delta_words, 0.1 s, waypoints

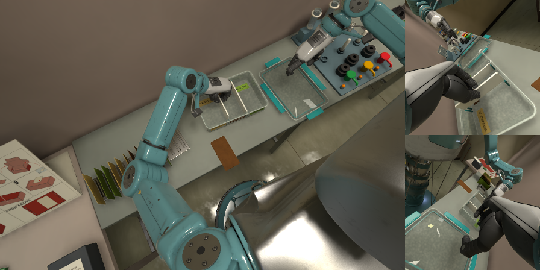R 283 645 447, 0 100 0, -88 0 -47, 36, tips 15 12 112, 15 82 113, 6 44 74. L 25 712 381, 3 100 5, -90 5 -43, 0, tips 15 -39 125, 22 -53 125, 4 -55 125. Base. Camera 786, -5 94 33, 100 5 0

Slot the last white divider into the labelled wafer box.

R right 0 cw 1 open 1t500500500i500500501m500500500 L down 7 tipaway 0 open 1t501487495i498509496m500504498 B500500500
